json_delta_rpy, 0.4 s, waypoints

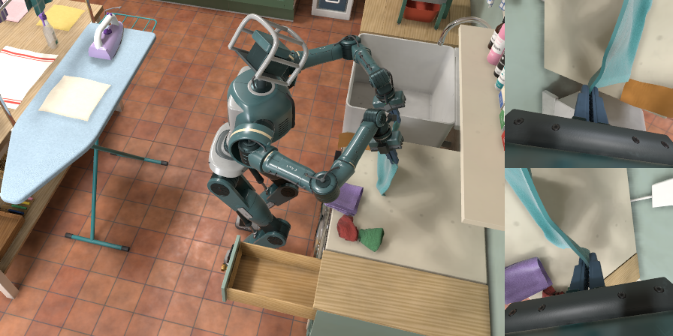R 552 -119 1065, 51 -8 -85, 85 -12 52, 4. L 551 89 1064, 51 -4 -86, -86 5 -51, 3. Base. Camera 304 -1331 2458, -14 60 -79, 97 23 0

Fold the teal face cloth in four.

{"right": {"position": {"x": 34.5, "y": -0.3, "z": -27.7}, "rotation": {"roll": 0.1, "pitch": -0.1, "yaw": 0.0}, "grip": 0.06}, "left": {"position": {"x": 35.4, "y": 0.1, "z": -27.9}, "rotation": {"roll": -0.2, "pitch": -1.6, "yaw": 0.7}, "grip": 0.00}, "base": {"forward": -0.3, "left": -0.3, "turn_left": 0.0}}
